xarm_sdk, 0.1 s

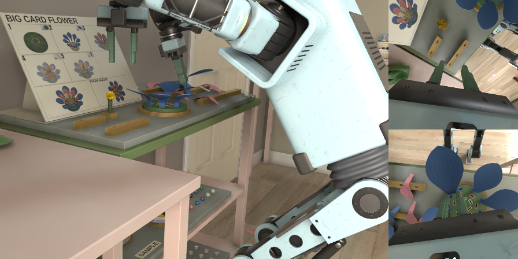R 397 13 918, -27 -13 -95, -32 95 -4, 15. L 414 290 991, 0 0 -100, -93 -38 1, 40. Base. Camera -219 1121 1085, 44 -86 -25, -88 -47 5
right.set_servo_cartesian([397.4, 13.1, 918.0, -177.7, -17.2, -161.8])
right.set_gripper_position(119)
left.set_servo_cartesian([414.5, 290.2, 991.0, 179.7, -0.1, -67.7])
left.set_gripper_position(312)
base.move(0.0, 0.0, 0.0)

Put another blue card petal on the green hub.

right.set_servo_cartesian([395.5, 30.4, 901.0, -179.5, -20.4, -159.1])
right.set_gripper_position(99)
left.set_servo_cartesian([414.3, 290.2, 991.3, 179.7, -0.2, -67.7])
base.move(-0.2, 0.1, 0.0)
